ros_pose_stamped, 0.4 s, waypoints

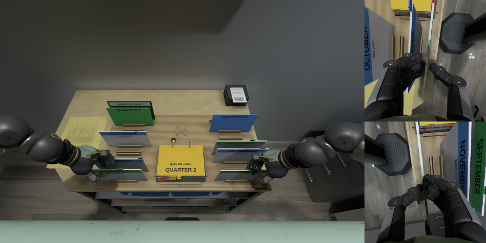R 347 -279 148, 11 29 -95, 99 -3 10, 2, tips 0 -12 145, 23 7 147, 0 7 146, -23 7 146. L 349 283 174, 11 -30 -95, -99 -3 -10, 17, tips 0 18 145, 23 -16 146, 0 -17 146, -23 -16 146. Base. Head 0 55. Camera 125 0 793, 57 0 -82, 0 -100 0
right_pose: {position: {x: 0.3472, y: -0.2788, z: 0.1481}, orientation: {x: -0.704, y: -0.693, z: -0.142, w: 0.066}}
right_gripper: {position: 0.0022}
right_thumb: {thumb_x: 0.0000, thumb_y: -0.0124, thumb_z: 0.1451}
right_index: {index_x: 0.0230, index_y: 0.0068, index_z: 0.1468}
right_middle: {middle_x: 0.0000, middle_y: 0.0075, middle_z: 0.1465}
right_ring: {ring_x: -0.0230, ring_y: 0.0074, ring_z: 0.1465}
left_pose: {position: {x: 0.3488, y: 0.2834, z: 0.1736}, orientation: {x: 0.704, y: -0.692, z: 0.144, w: 0.068}}
left_gripper: {position: 0.0169}
left_thumb: {thumb_x: 0.0000, thumb_y: 0.0180, thumb_z: 0.1445}
left_index: {index_x: 0.0230, index_y: -0.0162, index_z: 0.1464}
left_middle: {middle_x: 0.0000, middle_y: -0.0166, middle_z: 0.1465}
left_ring: {ring_x: -0.0230, ring_y: -0.0160, ring_z: 0.1462}
base: {forward: 0.0000, left: 0.0000, turn_left: 0.000}
head: {pan: 0.001, tilt: 0.959}

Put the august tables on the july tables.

right_pose: {position: {x: 0.3472, y: -0.2760, z: 0.1763}, orientation: {x: -0.703, y: -0.692, z: -0.147, w: 0.067}}
right_gripper: {position: 0.0000}
right_thumb: {thumb_x: 0.0000, thumb_y: 0.0207, thumb_z: 0.1245}
right_index: {index_x: 0.0230, index_y: -0.0106, index_z: 0.1375}
right_middle: {middle_x: 0.0000, middle_y: -0.0119, middle_z: 0.1374}
right_ring: {ring_x: -0.0230, ring_y: -0.0081, ring_z: 0.1379}
left_pose: {position: {x: 0.3488, y: 0.2833, z: 0.1736}, orientation: {x: 0.704, y: -0.692, z: 0.145, w: 0.068}}
left_thumb: {thumb_x: 0.0000, thumb_y: 0.0183, thumb_z: 0.1446}
left_index: {index_x: 0.0230, index_y: -0.0157, index_z: 0.1465}
left_middle: {middle_x: 0.0000, middle_y: -0.0172, middle_z: 0.1466}
left_ring: {ring_x: -0.0230, ring_y: -0.0159, ring_z: 0.1462}
base: {forward: -0.0001, left: -0.0001, turn_left: 0.000}
